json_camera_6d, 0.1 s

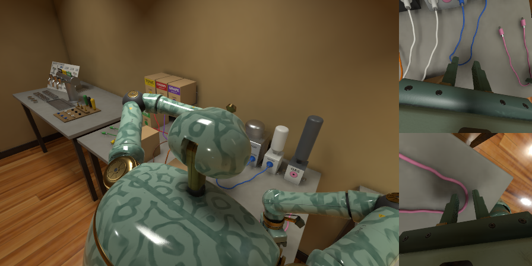R 256 419 706, 4 95 32, 8 32 -94, 28. L 112 80 879, 40 64 66, 47 47 -75, 28. Base. Camera 732, 4 -86 -51
{"right": {"position": [0.256, 0.419, 0.706], "rotation": [0.996, -0.067, 0.065, 0.083, 0.318, -0.944], "gripper": 0.028}, "left": {"position": [0.112, 0.080, 0.879], "rotation": [0.787, -0.606, 0.120, 0.474, 0.468, -0.746], "gripper": 0.028}, "base": [0.000, 0.000, 0.000]}

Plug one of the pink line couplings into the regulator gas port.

{"right": {"position": [0.255, 0.415, 0.703], "rotation": [0.996, -0.069, 0.062, 0.082, 0.336, -0.938], "gripper": 0.028}, "left": {"position": [0.111, 0.082, 0.881], "rotation": [0.790, -0.597, 0.139, 0.482, 0.464, -0.743], "gripper": 0.028}, "base": [0.000, 0.000, 0.000]}
